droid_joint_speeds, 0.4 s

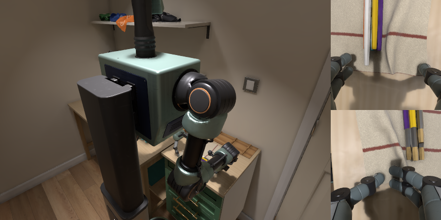R joints -13 -8 97 13 -77 -5, 375 -114 18, 14 35 -93, 99 -2 15, 6, tips 0 -11 142, 12 13 144, -12 12 144. L joints -9 -7 96 11 -78 -5, 401 125 27, 15 -30 -94, -99 1 -17, 104, tips 0 61 146, 12 -60 147, -12 -60 147. Torso joints 844. Base. Camera -309 -472 816, 60 65 -48, 72 -69 -3

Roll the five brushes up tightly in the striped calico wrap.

[0.00, 0.00, 0.00, 0.00, 0.00, 0.00, 0.82, 0.000, -0.024, 0.005, 0.000, 0.015, 0.003, 0.000, 0.022, 0.006, 0.00, 0.00, 0.00, 0.00, 0.00, 0.00, 0.20, 0.000, 0.002, 0.000, 0.000, 0.000, 0.000, 0.000, 0.000, 0.000, 0.000, 0.000, 0.000, 0.000]
